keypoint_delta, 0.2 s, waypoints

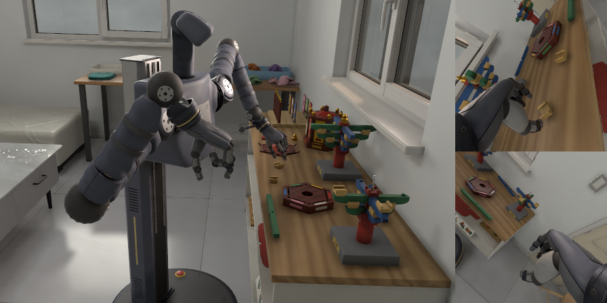R -19 362 826, 0 100 -1, 98 0 21, 29, tips 15 16 125, 15 77 126, 7 43 74, -10 40 66, -22 39 59. L 250 639 1668, 35 94 1, -55 20 81, 35, tips 15 -12 125, 16 -81 125, 6 -44 74, -10 -40 66, -22 -39 60. Base. Camera 694, 1 35 94, 100 -3 0

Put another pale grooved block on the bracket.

R500500500t500500500m500500500r500500500l500500499 L503518498504498494495501506t499495500i499505500m500500500r500500500l501499500
